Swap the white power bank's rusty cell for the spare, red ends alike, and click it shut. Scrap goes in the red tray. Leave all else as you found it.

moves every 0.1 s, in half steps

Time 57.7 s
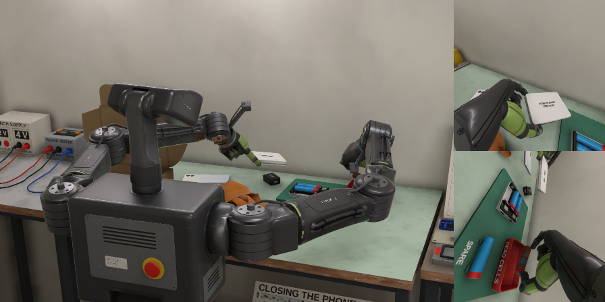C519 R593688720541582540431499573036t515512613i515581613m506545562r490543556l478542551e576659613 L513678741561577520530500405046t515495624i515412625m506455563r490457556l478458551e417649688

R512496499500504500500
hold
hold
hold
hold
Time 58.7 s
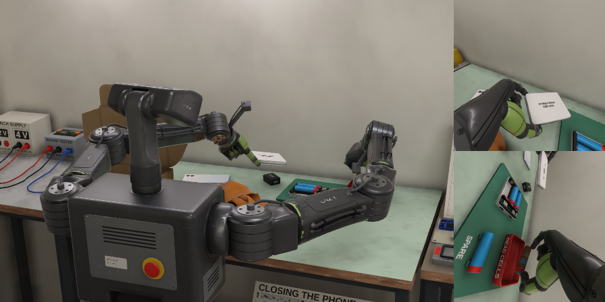C519 R595690720542582539433499574036t515512613i515581613m506545562r490543556l478542551e575660613 L513678741561577520530500405046t514495624i515412625m506455563r490457556l478458551e417649688

R500546497e503518490
R499530498t501510498i501490498
R496512498t500504499i500497499
Rt500499502i500501502
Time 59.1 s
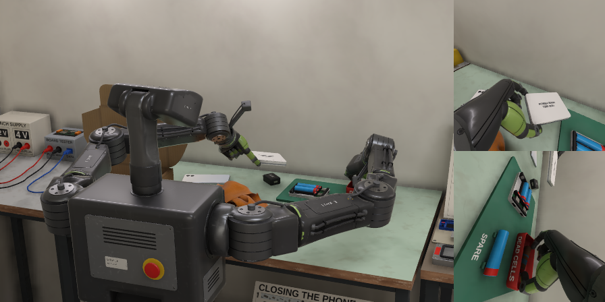C519 R595697720542582540433499574036t515512612i515581613m506545562r490543556l478542551e576662612 L513678741561577520530500405046t514495624i515412625m506455563r490457556l478458551e417649688

Rt500497505i500503505
R497496500t500496507i500504507
Ri500503505
hold
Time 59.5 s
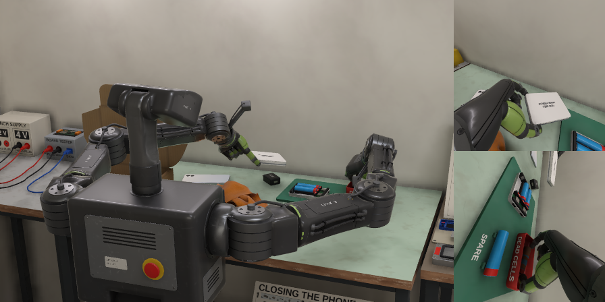C519 R595697720542582540433499574042t514508619i515586620m506545562r490543556l478542551e576662612 L513678741561577520530500405046t514495624i515412625m506455563r490457556l478458551e417649688

Rt499499502
hold
R497494500t500499500
R497490500t501500499
